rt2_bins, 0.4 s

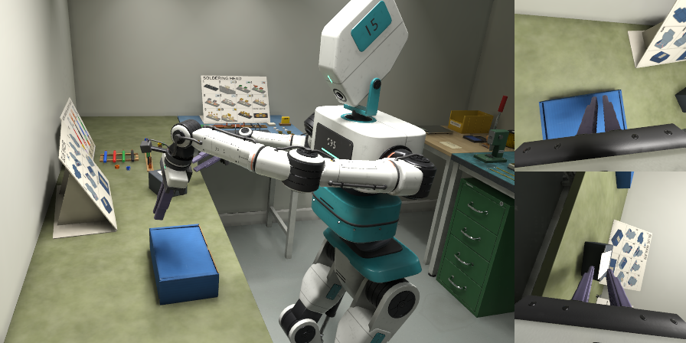R 393 -603 911, 91 25 -34, 33 9 94, 30. L 634 -44 999, 23 -27 -93, -6 -96 26, 13. Base. Camera 812 1060 1564, -36 -86 -36, -93 36 6

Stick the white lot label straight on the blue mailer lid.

0 153 135 122 128 128 127 195 128 128 128 128 128 128 229 128 128 128
